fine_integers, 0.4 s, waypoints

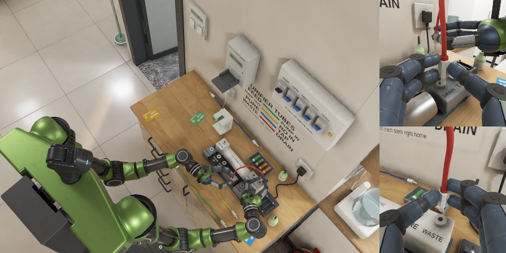R 614 -404 992, 96 22 -15, 25 -95 17, 6, tips 0 -11 143, 12 12 147, -12 12 147. L 530 -295 979, 56 -83 0, -83 -56 -2, 8, tips 0 14 145, 12 -11 146, -12 -11 146. Base. Camera -8 -566 2511, 35 34 -87, 67 -74 -1
61351,-40437,99177,-23072,-4695,-20309,571,0,-1072,14298,1151,1207,14737,-1151,1212,14745,52989,-29517,97923,16208,-8919,16470,808,0,1419,14492,1152,-1131,14593,-1151,-1067,14595,0,0,0

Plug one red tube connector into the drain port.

61308,-40349,97414,-23505,-4842,-19854,0,0,791,13425,1152,-803,13828,-1152,-793,13738,52991,-29524,97940,16204,-8926,16469,0,0,-203,13778,1151,281,13963,-1152,338,13941,-4,5,3
